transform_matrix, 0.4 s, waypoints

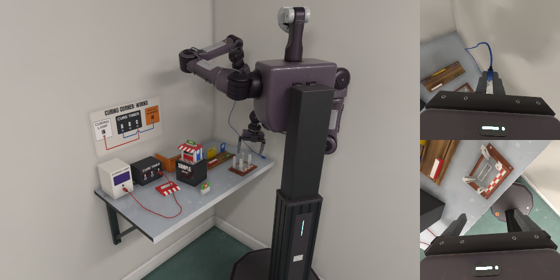R 268 84 151, 2 13 -99, -21 -97 -14, 110. L 543 37 453, 38 -33 -87, -6 -94 34, 12. Base. Camera -1025 612 828, 89 -21 -40, -24 -97 -1
right matrix: 0.978 -0.206 0.023 0.268 -0.207 -0.969 0.134 0.084 -0.005 -0.136 -0.991 0.151; gripper: 0.110
left matrix: 0.925 -0.059 0.376 0.543 0.075 -0.940 -0.332 0.037 0.373 0.335 -0.865 0.453; gripper: 0.012
base: 0.000 0.000 0.000

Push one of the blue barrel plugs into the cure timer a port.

left matrix: 0.769 -0.106 0.630 0.583 0.190 -0.904 -0.383 0.072 0.610 0.414 -0.675 0.606; gripper: 0.000
